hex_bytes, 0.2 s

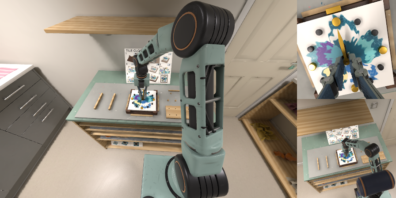R -42 543 497, -1 100 1, 100 1 -5, 14. Base. Camera 1491, 0 76 65, 100 0 0

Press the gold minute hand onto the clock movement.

80A7FE826800800800F15800800800
